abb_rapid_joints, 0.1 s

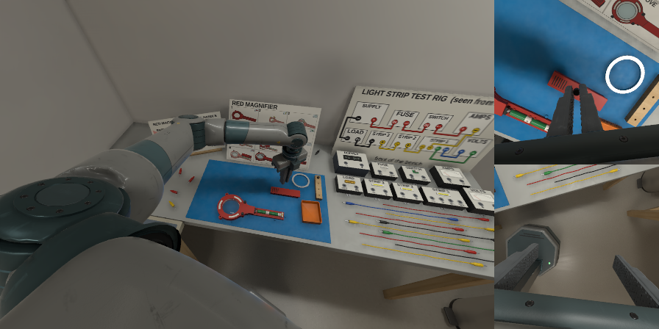R joints -15 124 15 121 -62 72 -145, 449 -427 430, 0 0 -100, 0 -100 0, 128. L joints 59 32 -76 93 -116 87 -61, 610 171 76, 2 0 -100, 87 -49 1, 11. Torso joints 898. Base. Head 33 50. Camera 120 41 756, 54 35 -77, 55 -84 0
T_ROB_R: MoveAbsJ [-14.6,123.7,15.0,120.9,-62.2,72.1,-144.7], vmax, fine, tool0;
T_ROB_R: g_MoveTo 128.0;
T_ROB_L: MoveAbsJ [59.4,32.4,-76.5,93.2,-116.5,87.0,-61.3], vmax, fine, tool0;
T_ROB_L: g_MoveTo 10.6;
Set_torso [898.1];
Set_base [0.0,0.0,0.0];
Set_head [33.2,49.9];

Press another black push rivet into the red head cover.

T_ROB_R: MoveAbsJ [-14.7,123.8,15.1,120.9,-62.2,72.0,-144.7], vmax, fine, tool0;
T_ROB_L: MoveAbsJ [56.4,42.6,-76.2,104.0,-116.0,86.2,-60.3], vmax, fine, tool0;
T_ROB_L: g_MoveTo 6.6;
Set_base [0.0,-0.1,0.0];
Set_head [33.1,49.9];
